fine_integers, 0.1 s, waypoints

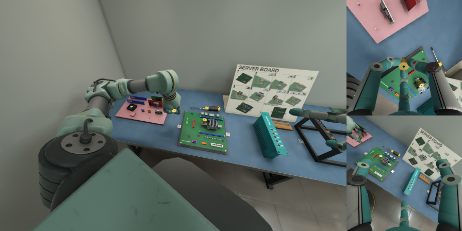R 456 -130 372, 60 54 -60, 60 -79 -11, 142, tips 0 -82 147, 71 41 147, -71 41 147. L 441 317 118, 32 8 -94, 84 44 32, 16, tips 0 15 146, 15 -8 147, -13 -8 147. Base. Head 38 48. Camera 87 49 575, 52 41 -75, 61 -79 0
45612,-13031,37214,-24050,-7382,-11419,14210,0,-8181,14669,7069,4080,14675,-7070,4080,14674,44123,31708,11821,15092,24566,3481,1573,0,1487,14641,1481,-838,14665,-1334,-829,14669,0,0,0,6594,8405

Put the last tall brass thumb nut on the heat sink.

45575,-13052,37243,-24038,-7383,-11434,14210,0,-8180,14669,7068,4079,14675,-7068,4079,14675,45855,28168,11829,6966,26453,2328,95,0,183,14038,-167,116,13716,324,116,13715,-7,-35,-5,6461,8398
